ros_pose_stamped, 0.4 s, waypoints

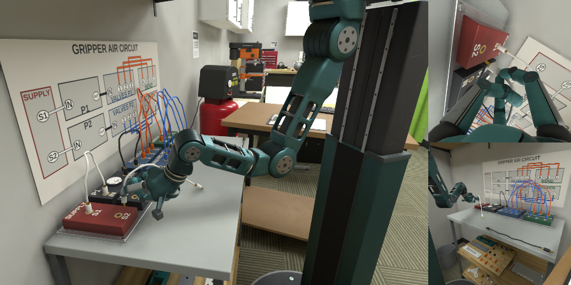R 626 -66 966, 79 -47 -40, 32 -24 92, 15, tips 0 29 106, 8 5 149, -8 4 149. Base. Camera 588 579 1350, -29 -89 -36, -95 31 0
pose: {position: {x: 0.6262, y: -0.0656, z: 0.9661}, orientation: {x: 0.736, y: 0.398, z: 0.282, w: 0.470}}
gripper: {position: 0.0150}
thumb: {thumb_x: 0.0000, thumb_y: 0.0294, thumb_z: 0.1055}
index: {index_x: 0.0078, index_y: 0.0045, index_z: 0.1491}
middle: {middle_x: -0.0078, middle_y: 0.0045, middle_z: 0.1492}
base: {forward: 0.0000, left: 0.0000, turn_left: 0.000}

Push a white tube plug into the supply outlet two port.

pose: {position: {x: 0.6491, y: -0.0629, z: 0.9586}, orientation: {x: 0.726, y: 0.433, z: 0.275, w: 0.459}}
gripper: {position: 0.0173}
thumb: {thumb_x: 0.0000, thumb_y: 0.0294, thumb_z: 0.1056}
index: {index_x: -0.0091, index_y: -0.0054, index_z: 0.1362}
middle: {middle_x: 0.0094, middle_y: -0.0051, middle_z: 0.1367}
